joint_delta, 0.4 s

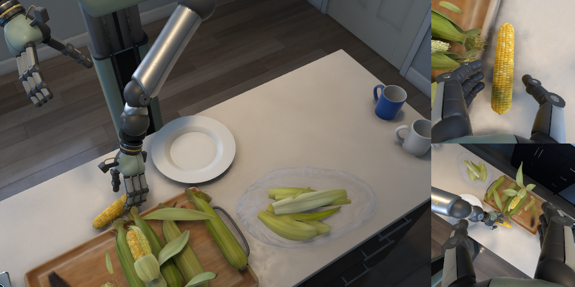R joints 2 112 28 133 -56 13 -156, 502 -282 461, 63 28 -73, 57 -80 20, 126, tips 0 -75 145, 23 74 147, 0 74 147, -23 74 147. L joints 87 -18 -125 60 -32 -1 -173, 574 -259 49, 28 -42 -87, -95 -23 -19, 69, tips 0 44 145, 23 -42 147, 0 -42 147, -23 -42 147. Torso joints 886. Camera 1214 -322 1063, -52 30 -80, 51 86 -1

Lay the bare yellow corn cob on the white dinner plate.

R499501501500501500501500 L472463455429530534501487t500494500i500508500m500508500r500508500
